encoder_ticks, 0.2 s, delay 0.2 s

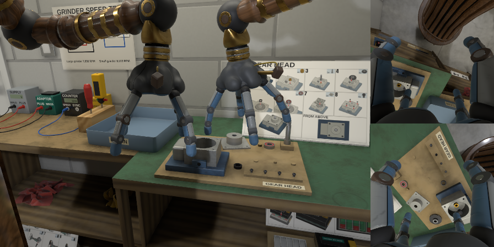R joints 44 73 -115 109 59 -81 -38, 586 -186 997, 6 -14 -99, -36 92 -15, 195, tips 0 -110 179, 109 0 179, 0 110 179, -109 0 179. L joints 32 52 -107 121 57 -98 80, 371 -14 1012, -15 4 -99, -96 22 15, 195, tips 0 110 179, 110 0 179, 0 -110 179, -110 0 179. Torso joints 581. Base. Camera -123 -333 1251, 85 41 -33, 42 -91 -4
2548,2878,745,3288,2718,1132,1620,195,0,-110,179,109,0,179,0,110,179,-109,0,179,2417,2635,827,3423,2701,928,2959,195,0,110,179,110,0,179,0,-110,179,-110,0,179,581,0,0,2048

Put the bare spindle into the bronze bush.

2544,2886,750,3284,2728,1133,1616,195,0,-110,179,109,0,179,0,109,179,-109,0,179,2418,2634,826,3422,2700,929,2959,195,0,110,179,110,0,179,0,-110,179,-110,0,179,582,0,0,2048
